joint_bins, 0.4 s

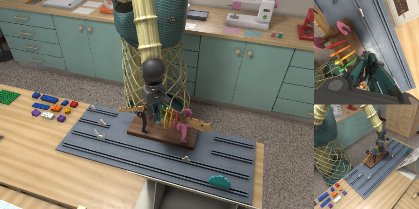R joints 139 9 -8 110 -1 -28 -11, 693 -351 187, 1 1 -100, 0 -100 -1, 6. Torso joints 650. Base. Camera 1408 -691 935, -68 33 -66, 45 89 -1

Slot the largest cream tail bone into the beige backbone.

146 122 114 154 149 135 158 0 128 128 128 128
